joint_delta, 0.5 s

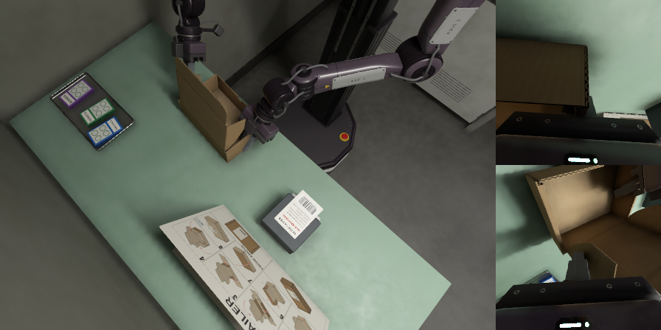R joints 46 63 -78 106 -25 -18 121, 510 -176 138, 49 39 -77, 6 87 48, 0. L joints 1 7 -40 86 22 -53 17, 496 41 27, 55 -4 -84, 7 100 -1, 9. Torso joints 866. Base. Camera 760 314 902, -24 -24 -94, -72 70 1

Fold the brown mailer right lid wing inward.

R450447455509730365389500 L502499495485504511501497 B500500500
